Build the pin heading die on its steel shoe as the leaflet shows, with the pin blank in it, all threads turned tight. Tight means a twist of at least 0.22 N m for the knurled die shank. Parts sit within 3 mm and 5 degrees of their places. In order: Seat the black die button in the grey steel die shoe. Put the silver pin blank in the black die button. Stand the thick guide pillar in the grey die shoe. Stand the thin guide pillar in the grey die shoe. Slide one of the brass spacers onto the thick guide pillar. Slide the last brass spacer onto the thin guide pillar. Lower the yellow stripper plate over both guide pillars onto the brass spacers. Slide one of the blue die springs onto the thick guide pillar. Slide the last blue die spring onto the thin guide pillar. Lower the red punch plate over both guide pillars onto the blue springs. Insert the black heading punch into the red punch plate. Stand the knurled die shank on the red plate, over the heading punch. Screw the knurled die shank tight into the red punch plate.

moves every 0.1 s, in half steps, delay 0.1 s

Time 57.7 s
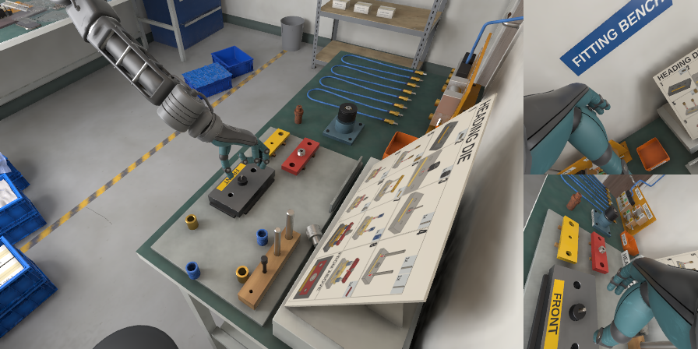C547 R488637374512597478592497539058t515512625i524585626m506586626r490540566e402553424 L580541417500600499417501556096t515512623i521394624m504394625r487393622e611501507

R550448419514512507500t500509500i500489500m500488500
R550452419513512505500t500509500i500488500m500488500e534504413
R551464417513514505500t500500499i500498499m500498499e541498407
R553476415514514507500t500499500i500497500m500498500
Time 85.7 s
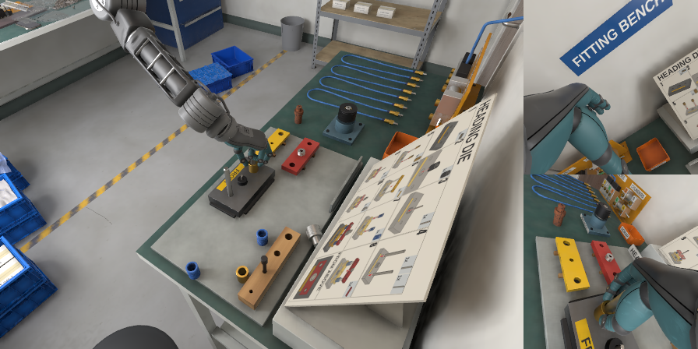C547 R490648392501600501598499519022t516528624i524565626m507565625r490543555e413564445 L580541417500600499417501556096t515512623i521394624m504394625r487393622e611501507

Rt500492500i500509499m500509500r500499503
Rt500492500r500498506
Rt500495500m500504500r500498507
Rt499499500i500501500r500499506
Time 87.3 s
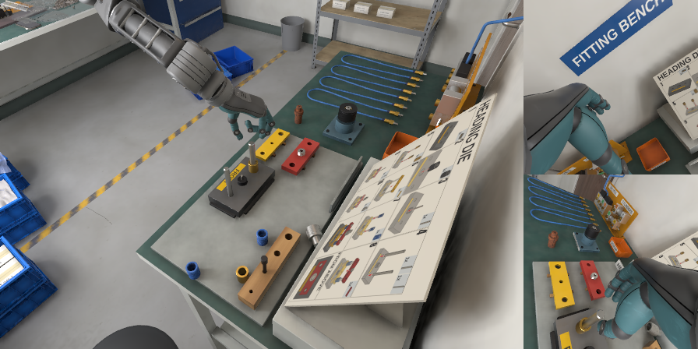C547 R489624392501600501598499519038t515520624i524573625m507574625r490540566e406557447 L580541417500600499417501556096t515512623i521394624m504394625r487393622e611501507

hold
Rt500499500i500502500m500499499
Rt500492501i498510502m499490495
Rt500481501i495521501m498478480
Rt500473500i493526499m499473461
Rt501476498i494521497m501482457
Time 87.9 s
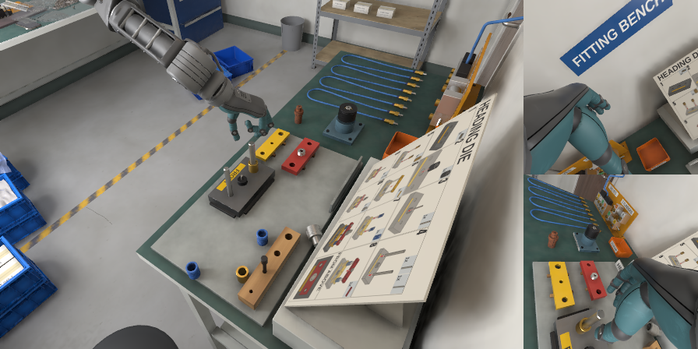C547 R489624392501600501598499519055t515502626i519594627m505550603r490540566e406557447 L580541417500600499417501556096t515512623i521394624m504394625r487393622e611501507

Ri496511497m501494473
Rm501498491
Rt500498499m500500497
hold
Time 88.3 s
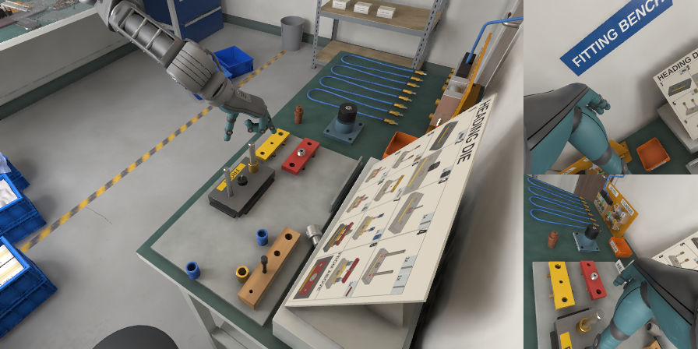C547 R489624392501600501598499519071t515488623i515605624m506543576r490540566e406557447 L580541417500600499417501556096t515512623i521394624m504394625r487393622e611501507

R500500490502508502500t500515501i500489501
R496500472506522501500t500517502
R493500448510540500500t500515501i500485501
R490500428513556501500t500512500i500487500
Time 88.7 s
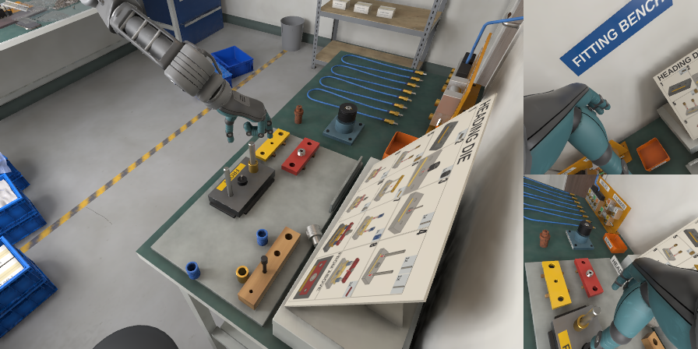C547 R489624387501600505600499504049t516504625i515593625m506544575r490540566e408559447 L580541417500600499417501556096t515512623i521394624m504394625r487393622e611501507

R488500417516566499500t500512500i500487500e523524495
R487500413516570497500t500513500i500488500e513516485
R485502413515572495500t500502500i500496500e520520487
R487502413515572493500t500504500i500495500m500500499r500500499
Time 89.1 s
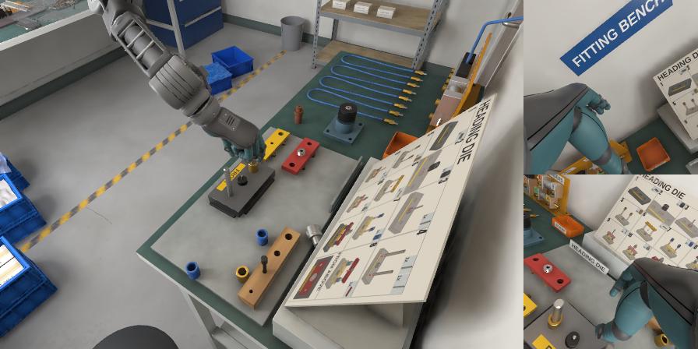C547 R486624369508599515589499454029t515517625i515578625m506544575r490540566e412564445 L580541417500600499417501556096t515512623i521394624m504394625r487393622e611501507

R486506415514570491500t500502500i500495500r499500500
R486510415512570489500r500500501
R486522417510572488500i500499500r500500501
R486532415507572486500t500507499i500493499r500500499e605558510
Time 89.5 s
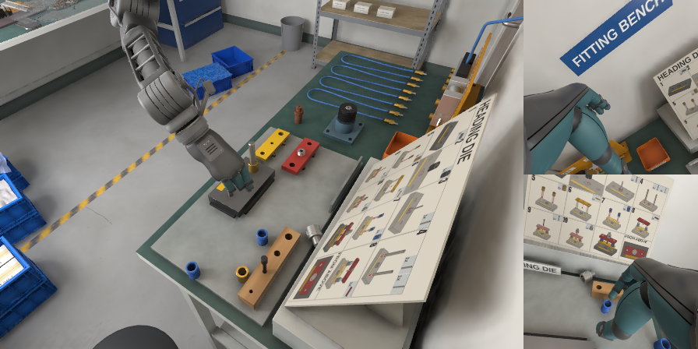C547 R484626350525595516554500416025t515518625i515574625m506544574r490540566e425573445 L580541417500600499417501556096t515512623i521394624m504394625r487393622e611501507

R486544415505570485500t500503500i500499500m500500501r500500499e662568512
R488558419505570485500t500506499i500494499m501500500e701562501
R492570424503570485500t500499500i500502500m500500501r500500501e702538480
R492572424501570485500e685514457
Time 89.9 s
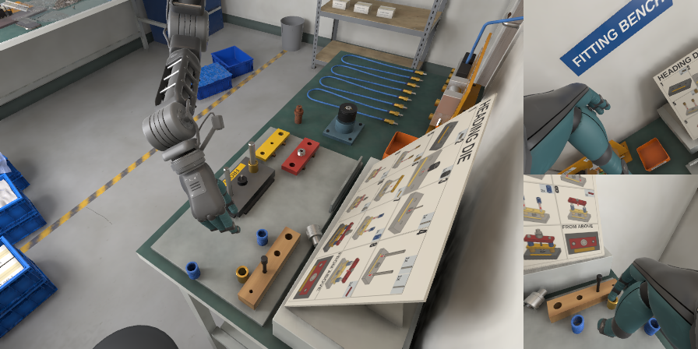C547 R481637332543590502504500400018t516524624i515570625m507543574r490540566e461585444 L580541417500600499417501556096t515512623i521394624m504394625r487393622e611501507

R494564434499560488500e652496448
R497552449498546490500e610486451
R496534470497530497500e566488467
R497514486498514500500
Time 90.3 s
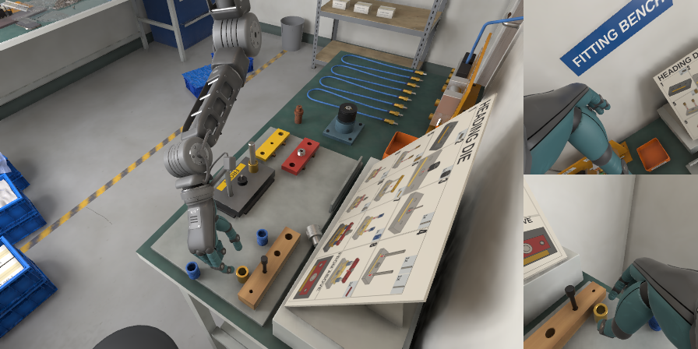C547 R480648320548586485470501405021t515522624i516572625m506544575r490540566e485583435 L580541417500600499417501556096t515512623i521394624m504394625r487393622e611501507

hold
hold
hold
R513510493
R522520489
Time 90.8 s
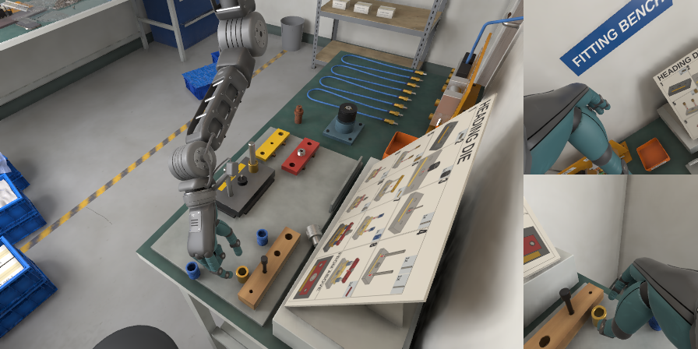C547 R480649320548587484468500405021t515522624i516572625m506544575r490540566e486583434 L580541417500600499417501556096t515512623i521394624m504394625r487393622e611501507

R520528489
R509530496e490502492
R502520498e487502497
R500508500e494500501
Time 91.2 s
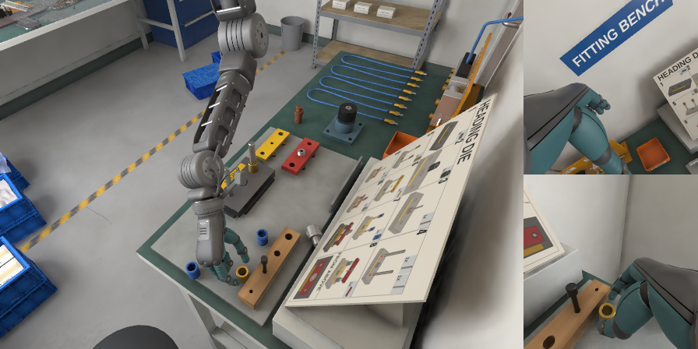C547 R483655318548587484468500405021t515522624i516572625m506544575r490540566e485583432 L580541417500600499417501556096t515512623i521394624m504394625r487393622e611501507

Re498500502
hold
Rt500505500i500497500
hold
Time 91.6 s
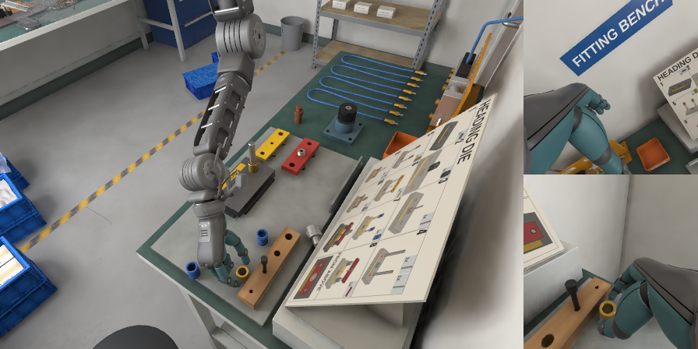C547 R483655318547587484468500405021t515522624i516572625m506544575r490540566e485583432 L580541417500600499417501556096t515512623i521394624m504394625r487393622e611501507

R498502500i499497500
Rt499504500i499497500
Ri500497500
Rt500504500i500496500
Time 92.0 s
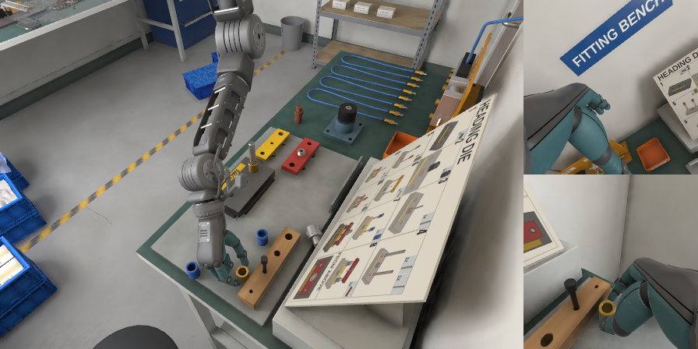C547 R483655318548587484468500405014t515527624i515569625m506543574r490540566e485583432 L580541417500600499417501556096t515512623i521394624m504394625r487393622e611501507

Rt500499500i500496500
Ri500496500
Rt500505499i500497499m500500499r500500499
Rt501514496i501491497m500500497r500500497
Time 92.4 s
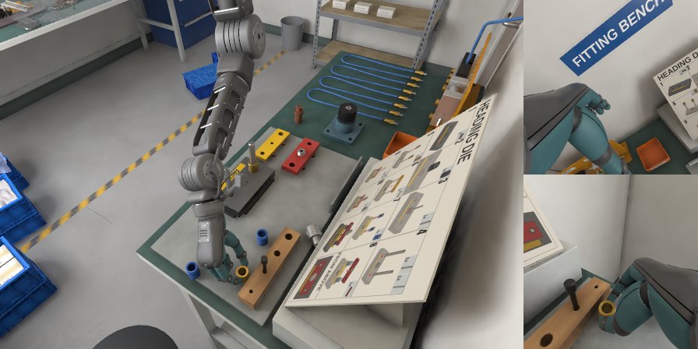C547 R483655318548587484468500405013t515527624i515566625m506543574r490540566e485583432 L580541417500600499417501556096t515512623i521394624m504394625r487393622e611501507

Rt502521494i502484495
Rt502520494i503483495m500500497r500500497
Ri503482494m500500497r500500497
Rm500500497
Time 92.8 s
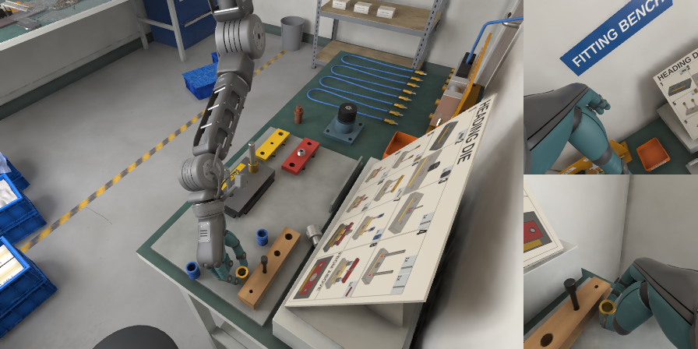C547 R483655318548587484468500405009t515530624i516566625m506544570r490540562e485583432 L580541417500600499417501556096t515512623i521394624m504394625r487393622e611501507

Rm500500497r500500497
Rm500500497
Rm500500497r500501497
R500496500
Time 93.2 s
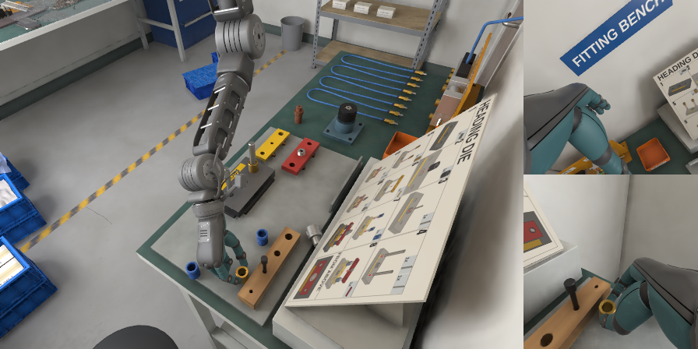C547 R483655318548587484468500405009t515530624i515565625m506544567r490541559e485583432 L580541417500600499417501556096t515512623i521394624m504394625r487393622e611501507

R500478502m500500497r500501498
R498456509500494500500
R490438529498476500500m500501498r500501498e463508537
R481430553498456500500e399514555
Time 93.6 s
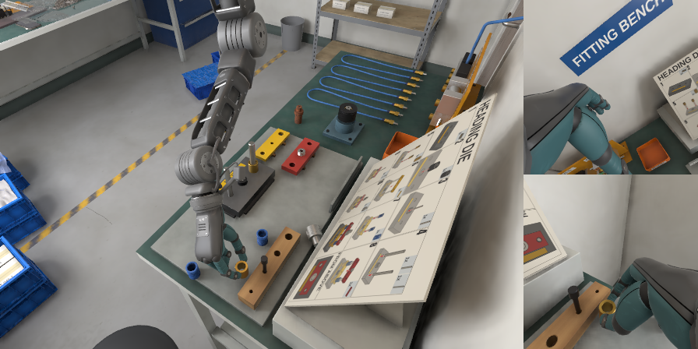C547 R483647321548587487475500403010t515530624i515565625m506544564r490542557e483584436 L580541417500600499417501556096t515512623i521394624m504394625r487393622e611501507

R477426571500444500500e351510557
R480424576500438500500e330494545
R484424577502436498500e324476530
R482426578502436498500e331460514
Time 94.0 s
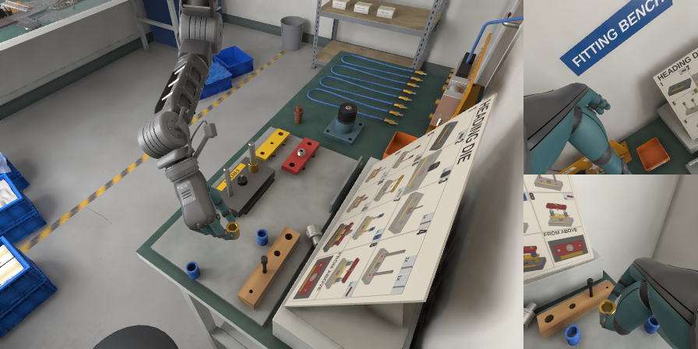C547 R479631337548587508518499402010t515530624i515565625m506545563r490542556e450583446 L580541417500600499417501556096t515512623i521394624m504394625r487393622e611501507

R481440582502434498500e366456505
R482458586502432498500
R484478585502430498500
R485490581502432498500e419456485
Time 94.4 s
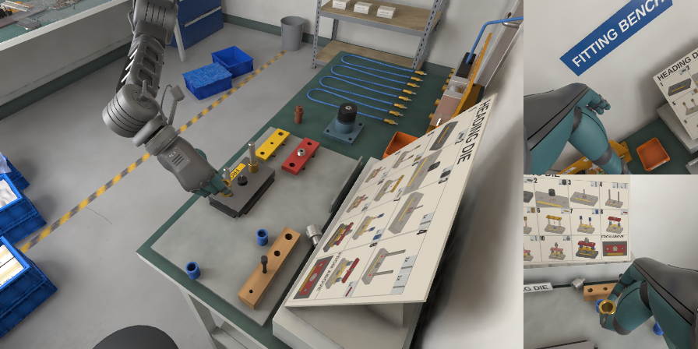C547 R475622356538587530562500422010t515530624i515565625m506545563r490542556e428575447 L580541417500600499417501556096t515512623i521394624m504394625r487393622e611501507

R485498565502446498500e418450479
R486500548502460500500e434456480
R495500526502478498500e466476487
hold
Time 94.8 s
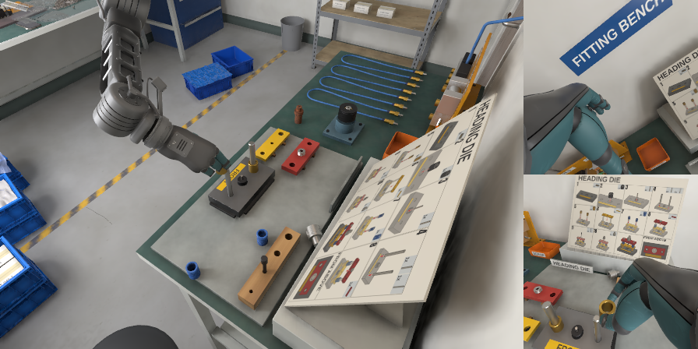C547 R472621367528587541583500444010t515530624i515565625m506545563r490542556e415567443 L580541417500600499417501556096t515512623i521394624m504394625r487393622e611501507

R500500500
hold
R500500500
R501502504e492494500
R504504507500500502500e486490501
